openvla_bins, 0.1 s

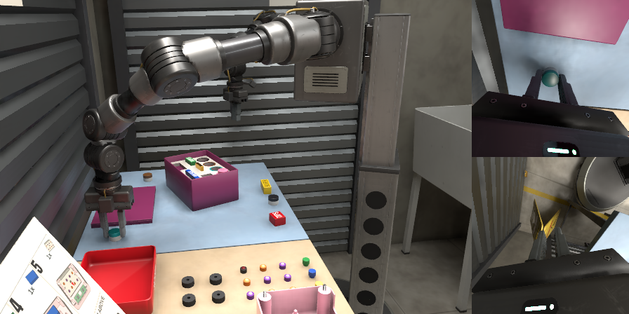R 0 -167 1740, 2 94 33, 63 25 -74, 19. L -315 194 1070, 3 94 33, 100 -4 3, 31. Base. Camera 553, -2 -94 -33

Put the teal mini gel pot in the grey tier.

128 128 128 128 128 128 44 128 128 128 128 128 128 54 128 128 128
